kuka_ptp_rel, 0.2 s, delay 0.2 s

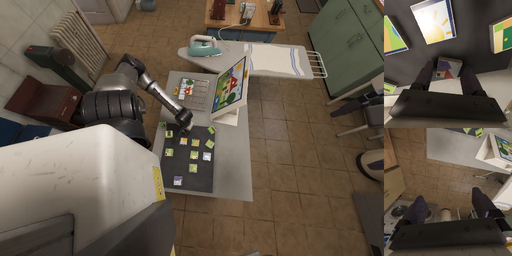R joints 118 8 -94 80 -63 95 -108, 499 42 588, 0 0 -100, 0 100 0, 94. L joints -13 65 -42 121 35 -64 96, 212 354 33, 0 0 -100, -70 72 0, 60. Torso joints 550. Base. Head 75 69. Camera 174 54 813, 9 35 -93, 97 -26 0

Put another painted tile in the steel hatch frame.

L: PTP_REL {A1 -0.03, A2 -0.09, A3 -0.03, A4 -0.09, A5 -0.09, A6 0.04, A7 -0.01}
